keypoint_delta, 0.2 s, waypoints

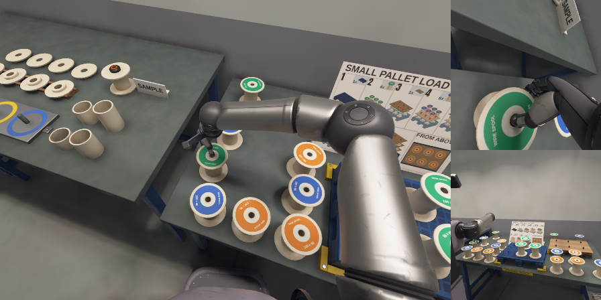R -56 554 382, 14 96 -24, -42 28 86, 46, tips 13 10 104, 18 69 105, 3 68 105, -10 69 102. Base. Camera 635, 0 82 57, 100 0 0

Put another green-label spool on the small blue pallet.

R500499499498503507504499497t500502500i500495500m500495500r500495500 B500500500
